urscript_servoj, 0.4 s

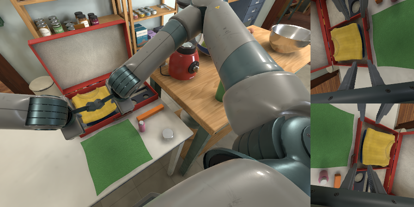R joints 102 34 -115 135 52 -74 19, 549 -118 143, 51 8 -86, 86 1 51, 33. L joints 105 20 -117 130 55 -73 29, 549 36 143, 51 -8 -85, -86 -1 -51, 33. Torso joints 703. Base. Camera 121 -44 624, 54 -36 -76, -55 -83 0
servoj([1.7846, 0.5880, -2.0067, 2.3617, 0.8989, -1.2948, 0.3318]) # right
rq_move(189) # right
servoj([1.8388, 0.3414, -2.0396, 2.2708, 0.9565, -1.2717, 0.5084]) # left
rq_move(189) # left
set_torso([0.703])
set_base([0.000, 0.000, 0.0000])

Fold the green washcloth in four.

servoj([1.7984, 0.5638, -1.9839, 2.3511, 1.1595, -1.2649, 0.2837]) # right
rq_move(175) # right
servoj([1.8414, 0.3481, -2.0098, 2.2659, 1.2030, -1.2217, 0.4289]) # left
rq_move(175) # left
set_torso([0.704])
set_base([0.000, 0.000, -0.0003])
